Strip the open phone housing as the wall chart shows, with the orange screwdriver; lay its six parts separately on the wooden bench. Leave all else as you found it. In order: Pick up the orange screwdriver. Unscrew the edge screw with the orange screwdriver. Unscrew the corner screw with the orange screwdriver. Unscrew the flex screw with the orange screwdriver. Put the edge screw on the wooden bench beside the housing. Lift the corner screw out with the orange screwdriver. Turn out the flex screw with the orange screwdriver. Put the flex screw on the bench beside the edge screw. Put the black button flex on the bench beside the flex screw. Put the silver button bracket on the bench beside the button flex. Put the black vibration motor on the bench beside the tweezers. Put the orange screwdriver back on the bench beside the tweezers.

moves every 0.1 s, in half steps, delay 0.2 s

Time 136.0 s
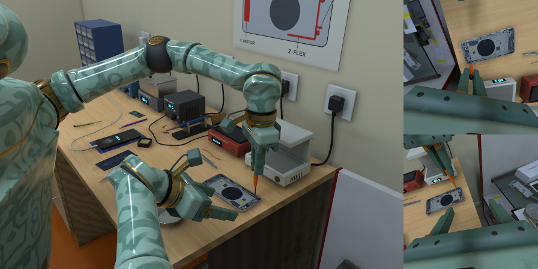C527 R507614391573556540548500412080e477586297 L530613418500600500480500598010e472552460

hold
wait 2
L500500500
L500502502
L500502502500476500500
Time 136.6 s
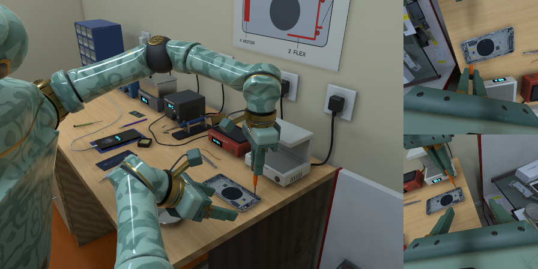C527 R507614391573556540548500412080e477586297 L529613418500600500481500598010e472552461

L498504500500432500500
L498504500500400500500
L498504500500388500500
L500504500500388500500
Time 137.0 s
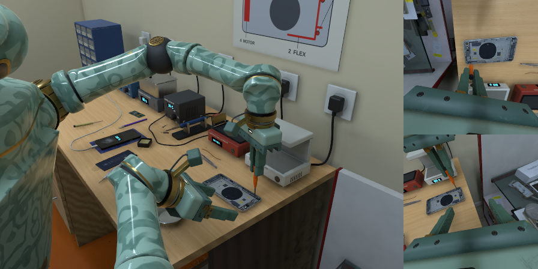C527 R507614391573556540548500412080e477586297 L529614418500600500452500588010e472552461

L500506500500386500500
L500506500500388500500
L500506500500388500500
L500504500500388500500
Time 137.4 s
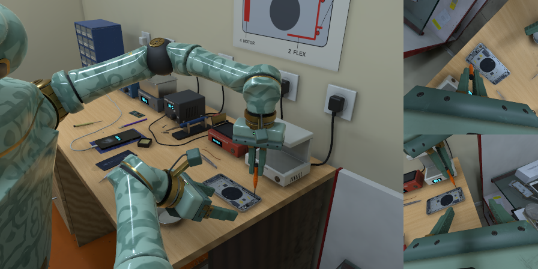C527 R507614391573556540548500412080e477586297 L529614418500600500403500525010e472553461

L500504500500386498500
L500504502500386498500
L500506502500388500500
L500506500502386500500
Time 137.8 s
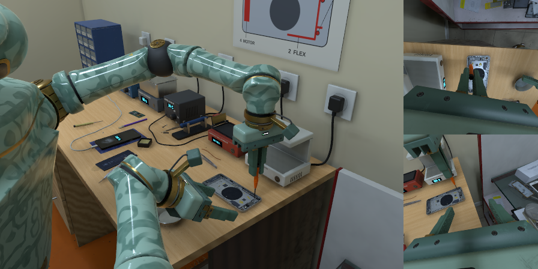C527 R507614391573556540548500412080e477586297 L529614418500600500415500447010e472554462

L500506500502386500500
L500506500502388500500
L500504502500386500500
L500506502500388500500
